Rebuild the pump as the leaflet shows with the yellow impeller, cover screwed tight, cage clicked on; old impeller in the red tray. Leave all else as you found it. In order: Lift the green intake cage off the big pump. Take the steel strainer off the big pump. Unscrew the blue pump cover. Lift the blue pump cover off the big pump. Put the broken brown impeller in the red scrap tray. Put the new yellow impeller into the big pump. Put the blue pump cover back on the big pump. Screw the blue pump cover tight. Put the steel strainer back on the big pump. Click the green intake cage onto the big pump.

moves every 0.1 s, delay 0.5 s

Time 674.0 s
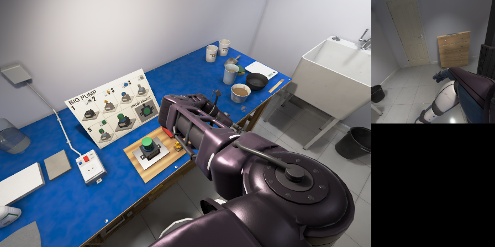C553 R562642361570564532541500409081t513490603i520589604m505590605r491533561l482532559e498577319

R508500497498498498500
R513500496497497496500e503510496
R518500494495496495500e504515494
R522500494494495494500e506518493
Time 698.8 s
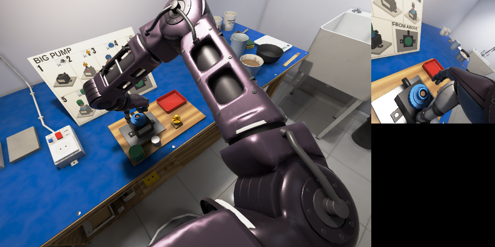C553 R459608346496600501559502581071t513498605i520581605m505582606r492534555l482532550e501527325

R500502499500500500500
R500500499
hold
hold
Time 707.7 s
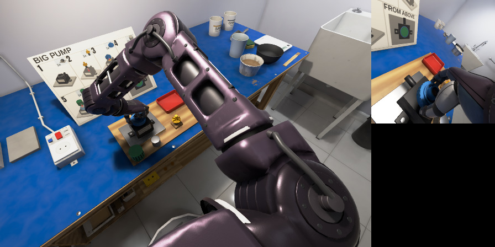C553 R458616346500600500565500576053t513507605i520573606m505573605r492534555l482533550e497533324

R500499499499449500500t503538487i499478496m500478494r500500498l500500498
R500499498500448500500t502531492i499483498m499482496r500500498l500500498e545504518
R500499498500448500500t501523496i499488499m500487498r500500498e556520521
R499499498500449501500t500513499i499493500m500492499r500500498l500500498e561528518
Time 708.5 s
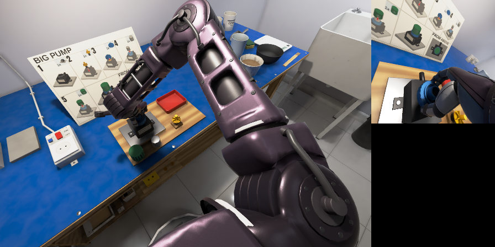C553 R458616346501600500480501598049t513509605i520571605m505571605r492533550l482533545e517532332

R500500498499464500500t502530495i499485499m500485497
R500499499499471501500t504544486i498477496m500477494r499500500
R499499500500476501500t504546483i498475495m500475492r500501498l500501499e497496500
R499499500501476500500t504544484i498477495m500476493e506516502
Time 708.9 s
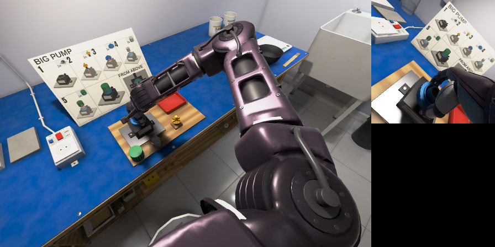C553 R457616346501600500419501559053t513506605i520571605m505572605r492534549l482534544e535540335

R499499500501473500500t503541487i498480496m500480494r500501498l501501498
R499499500500469500500t502534492i498485498m500483496r500501498l500501498
R499499499500466500500t500525496i498489499m500488498
R499499499500459500500t499518497i499492499m500491498
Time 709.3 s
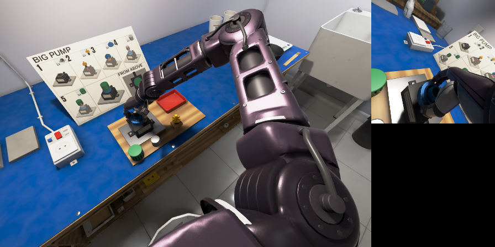C553 R458616346500600499402501518049t513508605i520569605m505570605r492535550l482534546e536536335

R499499499500452500500t498513498i499495499m500494499
R499499499499449500500t498510499i499496500m500495499e459516497
R499499499499448500500t497510499
R499498498500462500500t498516499i499493500m500492499e461502494
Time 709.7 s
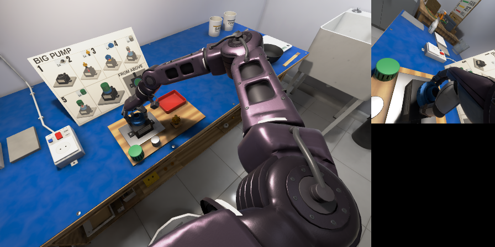C553 R457616346501600500405501469050t514508605i520569605m505570605r492536547l482535543e537548335

R499499498500482500500t498525496i499488499m500488498
Rt499537491i498483497m500483496
Rt500539489i498482497m500482495
Rt499537490i498483497
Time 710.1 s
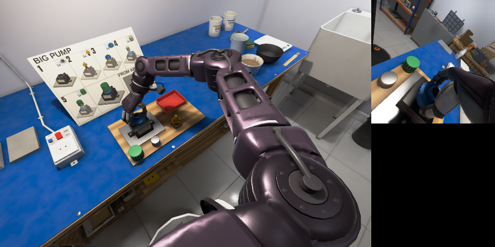C553 R458616346500600500442500419051t514507604i520571605m505571605r492536547l482535543e523555334

Rt499524496i499489499m500489498
Rt500505500i500497500m500497500
Rt500498500i500502500m500501500
Rt500497500i500504500m500504500
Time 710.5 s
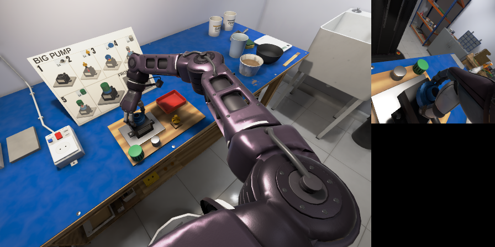C553 R457616346499600500455500411049t514508604i521569605m505570605r492536547l482535543e518555333

Rt499495500i499507500m500507500r500500501l500500501
Rt498493500i499508500m500508500r500498503l500498502
Rt498494500r500499503l501497503
Rt499498500r500498505l500499503
R500499499500506499500t499501500l500500502
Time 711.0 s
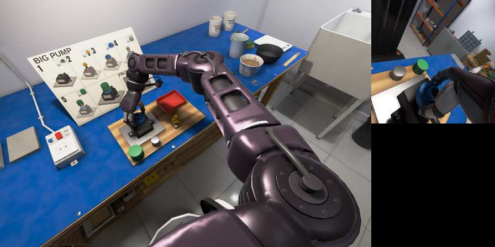C553 R457616346499600500455500411054t515504605i521571605m506571605r492536547l482535543e518555333

R500499499500525499500r500500503l500500502
R500499499500543500500r500500502e543492507
R501499499500551501500t500501500
R501499499500550501500r500500502l500500501e539480502
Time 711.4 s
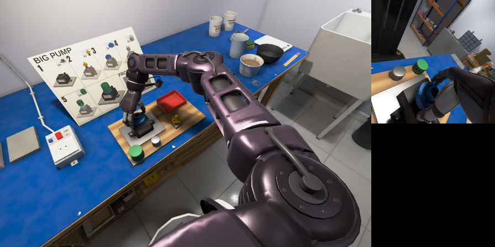C553 R457616346500600500455500411068t513498605i520579605m506579605r492535551l482533546e518555333

R500499498500545501500l500500501
R499499498500539500500l500500501
R499499498500534500500l501500502e497462498
R500499498500528501500e487462497
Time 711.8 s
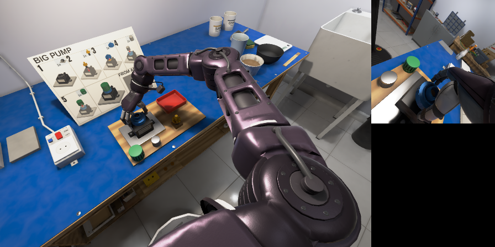C553 R457616346501600500417501444067t513499605i520579605m506579605r492534554l482533548e531552335

R500498498500524501500e488473497
R500499497499522500500e499493499
R499499498500521500500e510514502
R500500499500527500500e513529503
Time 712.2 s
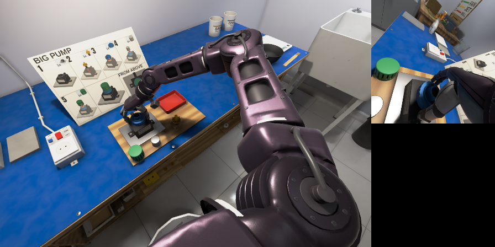C553 R457616346501600500400501499067t513500605i520579605m506579605r492534555l482533549e536540335

R500499501500539500500
R500499501501549500500
R498499500501552500500e478514501
R498499498501552500500
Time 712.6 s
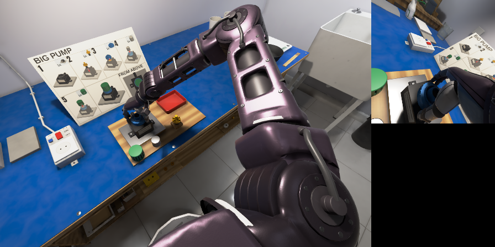C553 R458616346501600500406501535067t513500605i520579605m506579605r492534556l483533550e536536335

R499500498500552500500
R500501498500552499500
R500501498500552499500
R499499499501552498500e430451476
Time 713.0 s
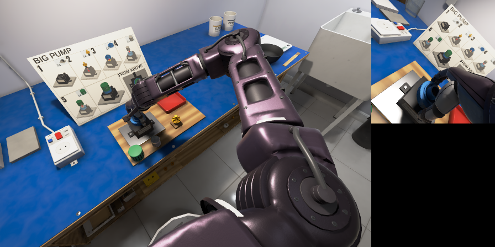C553 R458616346500600499442501581067t513500605i520579605m506579605r492534556l483533550e533545335

R500497500501553498500e438462472
R500495500501544499500e458483478
R500497499500524500500e479496489
hold
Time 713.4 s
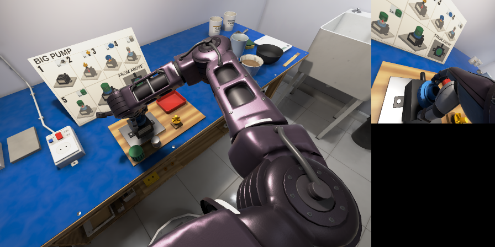C553 R457617346499600499512501599067t513500605i520579605m506579605r492534556l483533550e515543333

hold
hold
Rt500505500i500496500m500495500
Ri500499500m500498500
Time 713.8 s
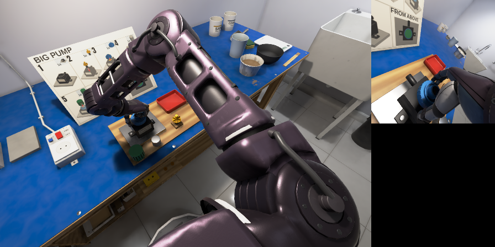C553 R458616346500600500565500576067t513500605i520579605m506579605r492534556l483533550e498533325

Rt500518500i499492500m500492499r500500498l500500499
Rt500504500i500496500m500495500r500499500l499500500
Rt500503500i500496500m500495500l499500500
Rt500507499i500497500m500496500
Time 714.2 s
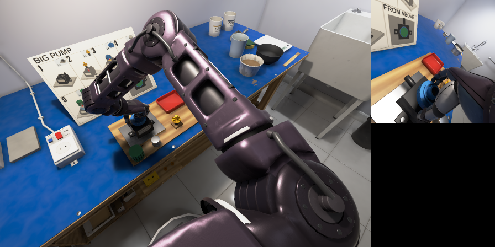C553 R458616346500600500565500576065t513501605i520578605m506578605r492534556l483533550e497533324

Rt502527495i499488500m499487498r500501498l501500498
Rt504543486i498479497m499479494r500500497
R500499499501498500500t504545483i498477496m499477493
R500499499500480500500t505546482i498474495m500475493r500500498l501500498
